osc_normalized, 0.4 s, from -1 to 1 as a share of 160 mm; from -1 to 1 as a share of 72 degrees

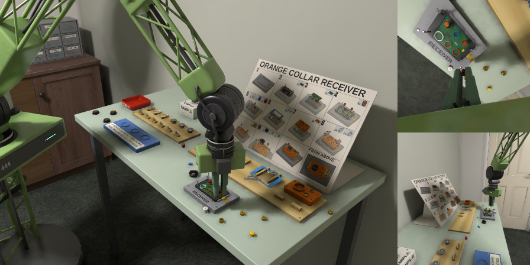R 878 -46 866, 0 0 -100, 88 48 0, 9. Camera 1069 -729 1410, -30 84 -46, 94 33 -1

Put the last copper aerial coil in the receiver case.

[-0.188, 0.172, 0.082, 0.000, -0.002, 0.281, 1.00]
